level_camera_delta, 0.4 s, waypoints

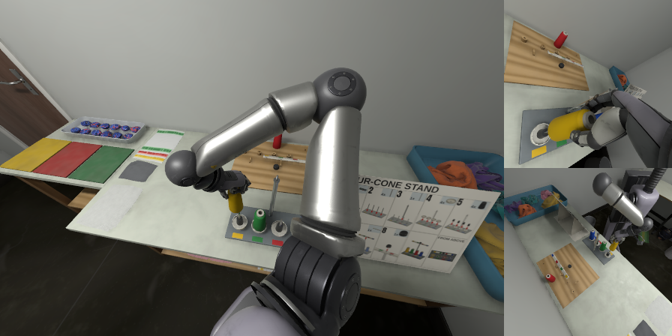R -51 420 273, 0 100 0, 86 0 50, 33, tips 13 15 104, 20 61 105, 6 61 105, -9 36 47. Base. Head -45 49. Camera 657, 0 75 66, 100 0 0

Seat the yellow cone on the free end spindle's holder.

R504499500500500500485t501511498i499494499m500495499r500500500 B500500500
